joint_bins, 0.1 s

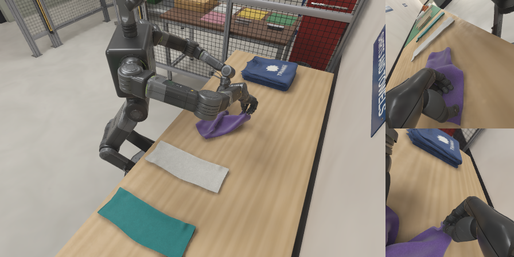R joints 84 27 -106 82 64 -38 37, 565 -58 889, 0 0 -100, 83 56 0, 0, tips 15 39 125, 22 51 126, 3 49 126, -13 47 122, -27 49 109. L joints 56 27 -74 75 100 -72 -83, 424 55 819, 0 -5 -100, 49 87 -5, 34, tips 15 -22 124, 21 -71 126, 4 -71 126, -13 -72 122, -28 -74 109. Torso joints 347. Base. Camera 232 -1028 1761, 3 69 -72, 100 -4 0

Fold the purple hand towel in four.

128 128 128 128 128 128 128 0 128 128 128 128 128 128 128 128 128 128 128 128 128 128 128 128 127 128 127 128 128 128 90 128 128 128 128 128 128 128 128 128 128 128 128 128 128 128 128 128 128 128
